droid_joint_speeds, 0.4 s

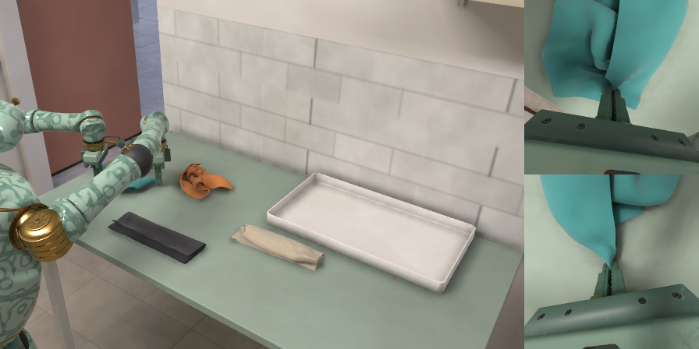R joints 127 4 -115 49 -93 100 54, 696 -77 23, -1 1 -100, 72 70 -1, 3. L joints 116 24 -87 93 -125 117 -28, 576 86 26, 0 1 -100, -85 -52 0, 4. Torso joints 111. Base. Camera -431 -1242 972, 72 48 -50, 56 -83 2

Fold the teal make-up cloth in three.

[0.24, 0.01, 0.01, 0.02, 0.02, 0.23, 0.11, 0.97, 0.28, -0.01, 0.00, -0.10, 0.16, 0.16, -0.33, 0.97, 0.000, 0.000, 0.000, 0.000]
